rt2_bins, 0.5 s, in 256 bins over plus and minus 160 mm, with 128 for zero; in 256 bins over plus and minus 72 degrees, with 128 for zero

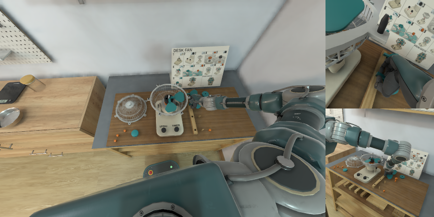R 484 -320 29, 5 22 -97, 98 -18 1, 1, tips 18 34 106, 19 57 108, 7 44 72, -10 40 64, -21 39 58. Base. Head -14 60. Camera 118 -21 725, 48 -11 -87, -23 -97 0

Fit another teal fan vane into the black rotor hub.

0 128 128 148 128 128 128 255 128 128 128 128 127 128 128 128 125 128 128 124 128 129 125 128 128 128 128 128
